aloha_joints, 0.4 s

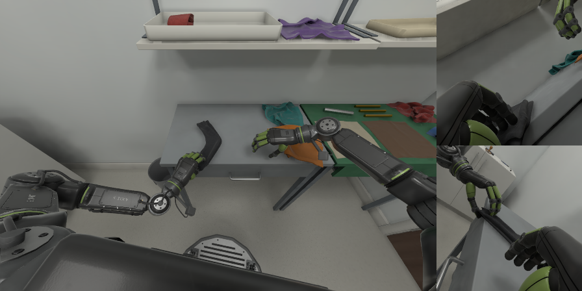R joints 61 45 -68 85 124 -59 -71, 484 -104 831, 0 37 -93, 0 93 37, 62, tips 15 8 124, 21 85 126, 4 85 125, -13 86 121, -28 88 109. L joints 41 59 -100 123 -65 -62 117, 419 146 773, 73 -24 -64, -60 21 -77, 28, tips 15 -25 124, 21 -68 125, 4 -68 125, -13 -67 122, -28 -70 109. Torso joints 337. Base. Head 10 50. Camera 98 14 1302, 63 11 -77, 17 -98 0
[0.717, 1.028, -1.746, 2.138, -1.131, -1.083, 2.035, 0.29, 0.015, -0.025, 0.124, 0.021, -0.068, 0.125, 0.004, -0.068, 0.125, -0.013, -0.067, 0.122, -0.028, -0.070, 0.109, 1.065, 0.792, -1.189, 1.492, 2.160, -1.023, -1.232, 0.64, 0.015, 0.008, 0.124, 0.021, 0.085, 0.126, 0.004, 0.085, 0.125, -0.013, 0.086, 0.121, -0.028, 0.088, 0.109, 0.337, 0.000, 0.000, 0.000, 0.175, 0.872]

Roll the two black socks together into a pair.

[0.745, 1.048, -1.738, 2.187, -1.023, -1.053, 1.962, 0.16, 0.015, -0.032, 0.124, 0.021, -0.061, 0.126, 0.004, -0.062, 0.125, -0.013, -0.063, 0.122, -0.028, -0.065, 0.109, 1.065, 0.792, -1.189, 1.492, 2.160, -1.023, -1.232, 0.64, 0.015, 0.008, 0.124, 0.021, 0.084, 0.126, 0.004, 0.084, 0.125, -0.013, 0.085, 0.121, -0.028, 0.088, 0.109, 0.337, 0.000, 0.000, 0.000, 0.175, 0.872]
